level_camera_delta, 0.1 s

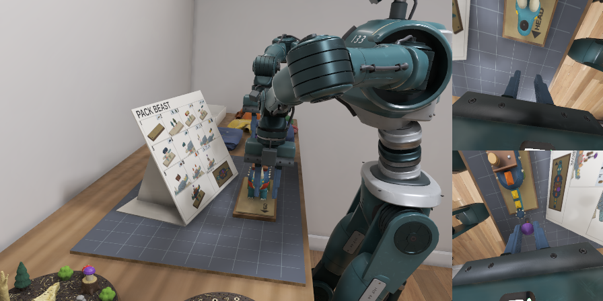R 121 299 1232, 0 100 1, -99 0 14, 24. L 116 352 903, 0 100 1, 99 0 -14, 30. Base. Camera 461, 2 28 96, 100 -7 0

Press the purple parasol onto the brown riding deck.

R493481445499500500476 L500501500 B500500500
